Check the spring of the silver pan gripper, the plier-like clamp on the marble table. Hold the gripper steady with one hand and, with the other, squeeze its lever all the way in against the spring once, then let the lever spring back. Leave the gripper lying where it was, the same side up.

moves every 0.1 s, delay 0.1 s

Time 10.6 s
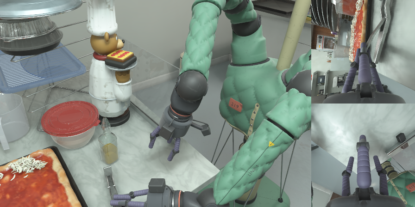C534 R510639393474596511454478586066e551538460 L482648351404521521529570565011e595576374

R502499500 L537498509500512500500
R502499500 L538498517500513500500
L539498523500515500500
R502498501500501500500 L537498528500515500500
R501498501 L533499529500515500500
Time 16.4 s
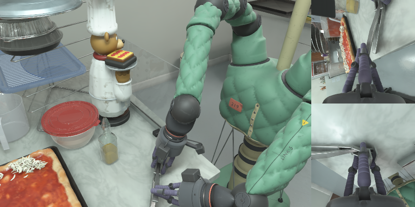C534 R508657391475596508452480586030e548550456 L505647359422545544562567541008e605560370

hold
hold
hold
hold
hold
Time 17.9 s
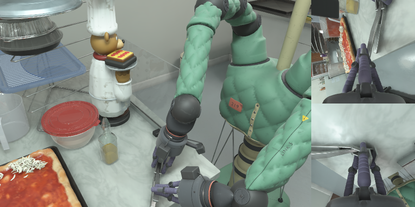C534 R508657391475596508452480586030e548550456 L505644359424548544564566539005e605557371

L496491503
hold
hold
hold
hold
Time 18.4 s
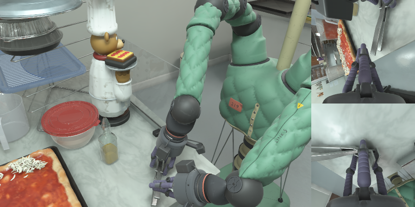C534 R508657391476597509452480585056e548550455 L504642359428553545569563536005e604555373

R499498501500501500500 L500498502500500499500
R499499497498503499500 L498498502499501496500
R498499492497505498500 L496499503498503494500
R497500489496506497500 L496499503
R498500490496505497500
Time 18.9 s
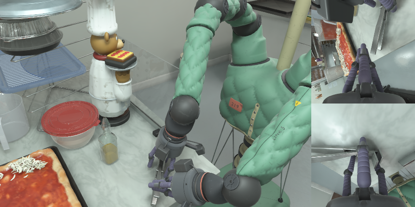C534 R508657390477597509454481587056e548551455 L503642360431556546572561534005e603555373

R498500494497504498500 L500498501
hold
hold
hold
hold
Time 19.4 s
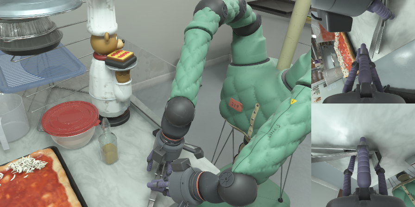C534 R507658387481598506458486590056e547554454 L502642360432557546573560533005e602555374

hold
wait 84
R500498501500500500522 L512501500
R500499501 L522506499
L524514499
R501500501500499501500 L517521500
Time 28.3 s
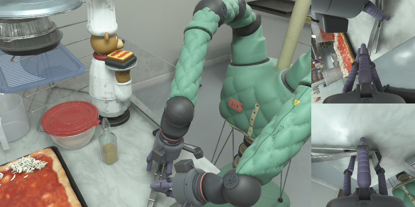C534 R507658387481598506458486590056e547554454 L507644359432557546573560533005e605555372

R502501500500494500500 L508517501
R504499499500488500500
R507499499499483500500 L502502502499500499500
R510499498499479500500
R512499498499477500500
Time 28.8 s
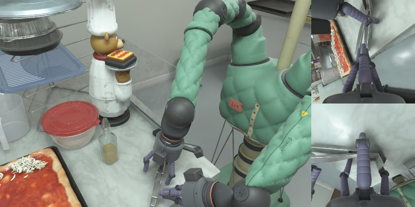C534 R507658386480598505448486584077e547553454 L510649359432557546573560533005e606557371

R511499498499478500500
R508499500500484500500
R505498501
hold
hold
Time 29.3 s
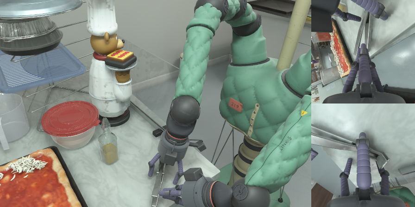C534 R511658385480598499428486568078e548550455 L510650359433558546573560533005e606557371

hold
hold
hold
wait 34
R500498502499506501500 L500496501
R500498503499513501500 L501493501
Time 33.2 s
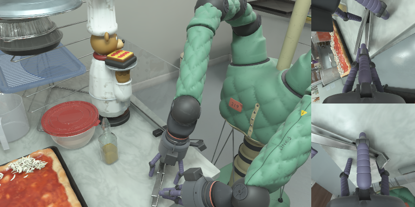C534 R511658385480598499429486569078e548550455 L510649359432558546573560533005e606557371

R499498503499518501500 L501490501500501500500
R499497503499519500500 L500488502
R498497503498519500500 L499487502500502500500
R498496504498519500478 L498486502500503500500
R499497504499518500500 L492485503501504500500
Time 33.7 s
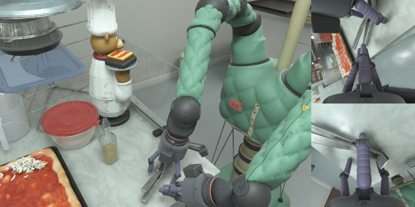C534 R510658386480598503452487587078e548552455 L510645359434558547574560531005e606554372

R500497504499516501500 L485486504501505500500
R500498502499510501500 L483490504501505501500
L486495504500504501500
R500499502500501500500 L492497503500502501500
R501499502
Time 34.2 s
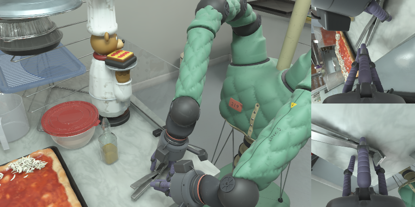C534 R510657386480598506465488593056e549552454 L504642360436557552576560527005e602558373

hold
hold
hold
L500498501
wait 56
L499500502502500503530
L497502503505500507500
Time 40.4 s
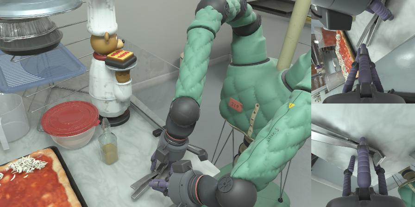C534 R510657386480598506465487593056e549552454 L503641360436557553575560527005e601559373

L495504504508499511500
R500499501 L494505504510499514500
L494505505511498515500
L494505504511498516500
L494505504511498516500
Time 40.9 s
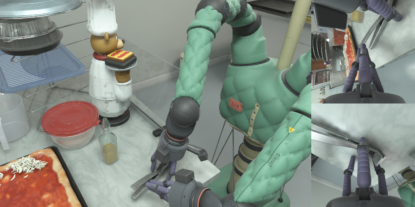C534 R510657386481598506465487593056e549553454 L501644361426533558561569538010e600571371

L494506504511498516500
L494506504511498516500
L494505505510498515500
L489503509507499510500
L485500513
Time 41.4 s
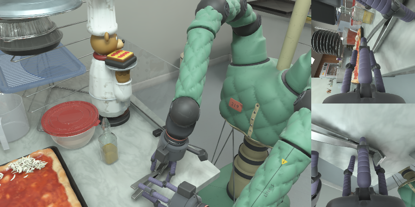C534 R510658386481598506465487593056e549553454 L497648363420507560544574551036e598589372

L483498515
L486498514
L491498509
hold
hold
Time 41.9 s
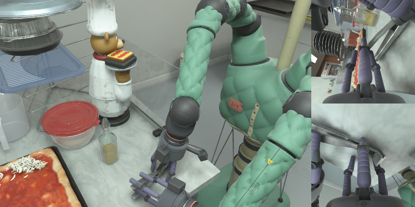C534 R510657386481598506465487593056e549553454 L491648367420505560543574551036e595591375

L501498502500500501464
hold
L501499502500500500500
hold
hold
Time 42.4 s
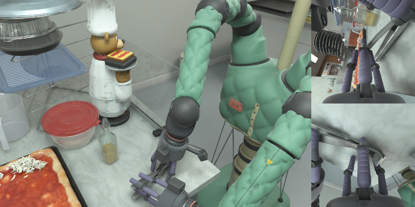C534 R510657386481598506465487593056e549553454 L491648367420505560543574552024e595591375

hold
hold
hold
L501498501
L504498498499495500500
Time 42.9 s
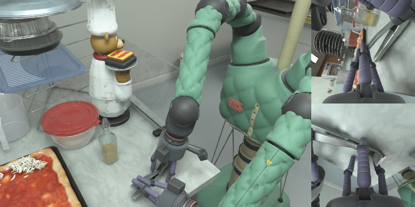C534 R510657386481598506465488593056e548552454 L491648367420504560543574552011e595592375

L508498494499490500500
L514498491500484499500
L518499489500481499500
L520499490500480499500
L521499491500480499500
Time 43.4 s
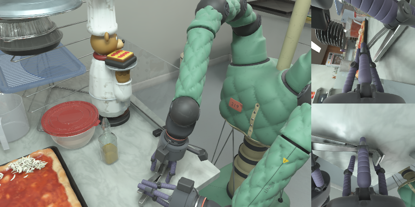C534 R510657386481598506465488593056e549552454 L497648362408504539529574560011e602579370

R500499501499502500500 L520500493500481500500
R501499501499505500500 L519500495500483500500
R503499502500511500500 L512500498
R505498502500515501500 L505499500499495500500
R501497502500507501500 L500499505
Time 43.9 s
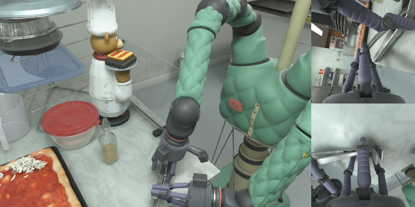C534 R511658386481598508476488596056e549553453 L504649360402504518515574566010e606572370

R498497502500497501500 L498500510499500499525
R498497502500493500500
L499499507
hold
hold
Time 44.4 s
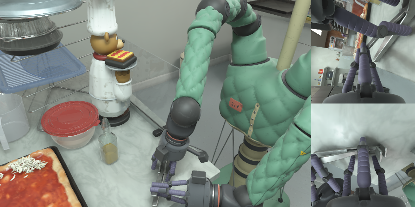C534 R511657387481598507472487595056e549553454 L503649362402505518516573566011e606571370

hold
hold
R500498501
hold
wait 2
L510498499499501499500
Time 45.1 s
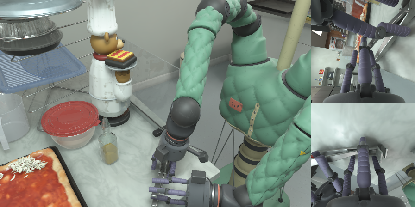C534 R511657386481598507472488595056e549553454 L503649362402505518516574565036e606571370

L519498498499502498500
L521495497498503495500
R501498502499499500500 L517493500498504492500
R500499503499497500500 L514490500497505491500
L512490501497505490464
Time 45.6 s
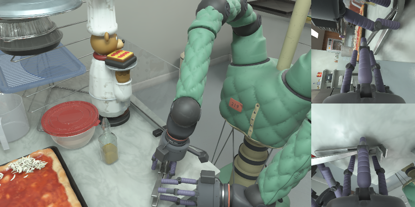C534 R511657387481598506471488595056e549552454 L511648361403514522525574563036e611564368

R499499502500496500500 L505487499497506489500
R500499502500496499500 L498483497496506489500
L493480496496506489500
R500499502500498500460 L491480497497506488500
R500499502500499500460 L483484501496508486500
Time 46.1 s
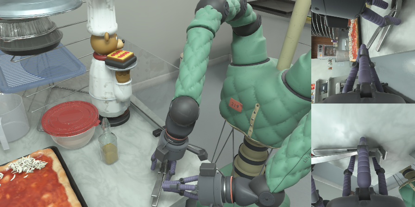C534 R510658387481598505466488593056e548552455 L510641359410531530543571556002e612553370

R501499502500500500460 L477490505495508484500
L480495505496506488500
hold
R500498502500500500460
R501498501500500500490
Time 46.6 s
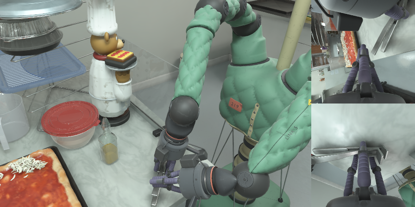C534 R510658387481598505466488593034e548552455 L504639360418546535558566549002e607550373

R501499501500500500490
R501499502500500500490
hold
hold
hold
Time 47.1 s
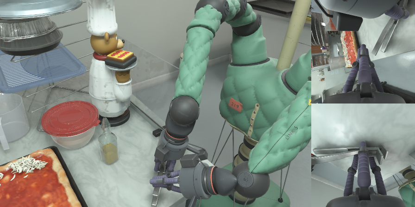C534 R511658387481598505466489593033e548552455 L504639360418546535557566549002e607550373

hold
L503506502500500503500
L504513503501499506500
R500499501 L504515503501499506500
L502511501
L500510500
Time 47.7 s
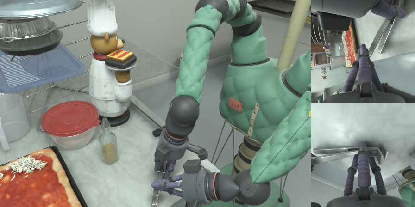C534 R511658387481598505466488593033e548552455 L505644360415540534553569550002e607554372

L498512498
L498514497
L498514497
L499513498500500500500
L499512498
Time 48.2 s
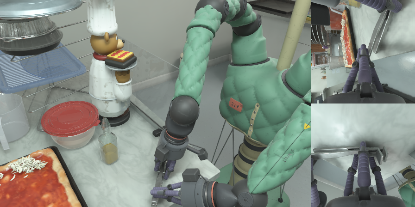C534 R511658387481598505466488593033e548552455 L504650359415540535553569550002e606561371

L499511499
L499510500
hold
hold
hold
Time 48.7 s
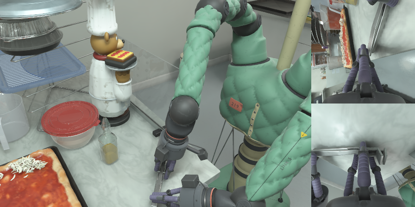C534 R511658387481598505466489593033e548552454 L503653358415539535552569550002e605564370

L501497503
L502489504
L503481506
L503475507
L503474507
L504473506
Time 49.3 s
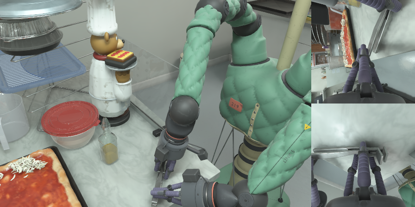C534 R511658387481598505466489593033e548552455 L504647360415540534553569550002e607557371

L507476502500501499500
R500499502500500500523 L511482499501502499534
L518495498503504504500
R500497502500500500533 L523507500506505509500
R501489501 L519518501507505513500
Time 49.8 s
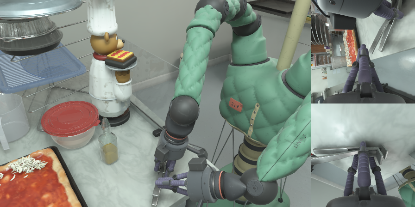C534 R510658387481598505466489593033e548552455 L509640360416538538553569550002e611554370

R502478501 L511520501508505514500
R502462500 L503517503507504514500
R502451501 L499511503506503512500
R500444504 L499505503503502508500
R499443507500500500500 L500501502
